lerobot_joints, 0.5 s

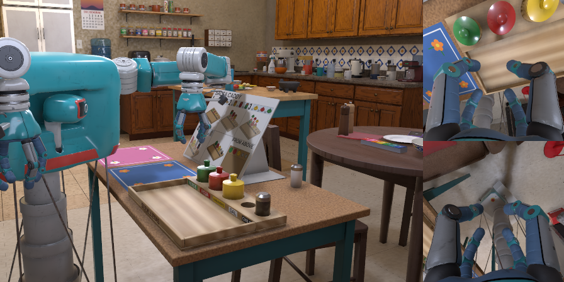R joints 93 77 -77 131 -77 83 73, 351 -248 960, 1 1 -100, -100 0 -1, 43, tips 0 -28 123, 28 0 123, 0 28 123, -29 0 123. L joints 71 71 -51 130 -81 97 75, 350 253 954, -1 0 -100, 100 0 -1, 54, tips 0 34 123, 33 0 123, 0 -34 123, -34 0 124. Torso joints 384. Base. Camera 1023 -604 1183, -56 80 -21, 82 58 1
{"right_j1.pos": 92.5, "right_j2.pos": 77.2, "right_j3.pos": -76.9, "right_j4.pos": 131.1, "right_j5.pos": -76.5, "right_j6.pos": 82.6, "right_j7.pos": 72.7, "right_grip.pos": 34, "right_thumb_x.pos": 0.0, "right_thumb_y.pos": -28.3, "right_thumb_z.pos": 123.0, "right_index_x.pos": 28.3, "right_index_y.pos": 0.0, "right_index_z.pos": 123.0, "right_middle_x.pos": 0.0, "right_middle_y.pos": 28.4, "right_middle_z.pos": 123.0, "right_ring_x.pos": -28.7, "right_ring_y.pos": 0.0, "right_ring_z.pos": 123.5, "left_j1.pos": 70.6, "left_j2.pos": 71.1, "left_j3.pos": -51.0, "left_j4.pos": 130.2, "left_j5.pos": -81.1, "left_j6.pos": 97.4, "left_j7.pos": 74.9, "left_grip.pos": 43, "left_thumb_x.pos": 0.0, "left_thumb_y.pos": 33.7, "left_thumb_z.pos": 123.1, "left_index_x.pos": 33.5, "left_index_y.pos": 0.0, "left_index_z.pos": 123.0, "left_middle_x.pos": 0.0, "left_middle_y.pos": -33.9, "left_middle_z.pos": 123.0, "left_ring_x.pos": -34.0, "left_ring_y.pos": 0.0, "left_ring_z.pos": 123.5, "t1.pos": 383.7, "forward.pos": 0.0, "left.pos": 0.0, "turn_left.pos": 0.0}

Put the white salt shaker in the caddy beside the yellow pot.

{"right_j1.pos": 92.5, "right_j2.pos": 77.0, "right_j3.pos": -76.9, "right_j4.pos": 131.0, "right_j5.pos": -76.6, "right_j6.pos": 82.6, "right_j7.pos": 72.9, "right_grip.pos": 34, "right_thumb_x.pos": 0.0, "right_thumb_y.pos": -28.2, "right_thumb_z.pos": 122.9, "right_index_x.pos": 28.6, "right_index_y.pos": 0.0, "right_index_z.pos": 123.1, "right_middle_x.pos": 0.0, "right_middle_y.pos": 28.5, "right_middle_z.pos": 123.0, "right_ring_x.pos": -28.8, "right_ring_y.pos": 0.0, "right_ring_z.pos": 123.5, "left_j1.pos": 70.5, "left_j2.pos": 71.3, "left_j3.pos": -51.0, "left_j4.pos": 130.5, "left_j5.pos": -81.0, "left_j6.pos": 97.3, "left_j7.pos": 75.2, "left_grip.pos": 43, "left_thumb_x.pos": 0.0, "left_thumb_y.pos": 33.8, "left_thumb_z.pos": 123.1, "left_index_x.pos": 33.6, "left_index_y.pos": 0.0, "left_index_z.pos": 122.9, "left_middle_x.pos": 0.0, "left_middle_y.pos": -34.5, "left_middle_z.pos": 123.2, "left_ring_x.pos": -34.1, "left_ring_y.pos": 0.0, "left_ring_z.pos": 123.4, "t1.pos": 383.7, "forward.pos": -1.6, "left.pos": -6.1, "turn_left.pos": 7.6}
